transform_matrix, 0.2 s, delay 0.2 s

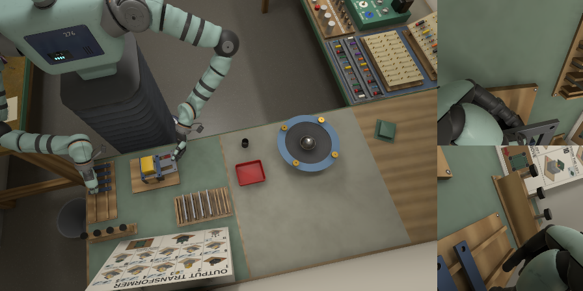R 423 -109 63, 8 -33 -94, 98 18 2, 12, tips 12 22 104, 13 56 105, 5 37 62. L 383 222 86, 80 -60 6, -4 5 100, 1, tips 12 -32 104, 17 -45 105, 4 -46 106. Base. Camera 776 392 1097, -38 1 -93, 20 98 -7
right matrix: -0.158 0.984 0.082 0.423 0.927 0.177 -0.332 -0.109 -0.341 0.024 -0.940 0.063; gripper: 0.012; thumb: 0.012 0.022 0.104; index: 0.013 0.056 0.105; middle: 0.005 0.037 0.062
left matrix: 0.602 -0.040 0.798 0.383 0.799 0.051 -0.600 0.222 -0.016 0.998 0.063 0.086; gripper: 0.001; thumb: 0.012 -0.032 0.104; index: 0.017 -0.045 0.105; middle: 0.004 -0.046 0.106
base: 0.000 0.000 0.000

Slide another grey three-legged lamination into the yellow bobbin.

right matrix: -0.006 1.000 0.030 0.423 0.938 0.016 -0.346 -0.108 -0.346 0.026 -0.938 0.049; thumb: 0.012 0.022 0.105
left matrix: 0.602 -0.041 0.797 0.384 0.798 0.056 -0.600 0.222 -0.020 0.998 0.067 0.087; gripper: 0.000; thumb: 0.014 -0.043 0.100; index: 0.017 -0.038 0.102; middle: 0.004 -0.041 0.103
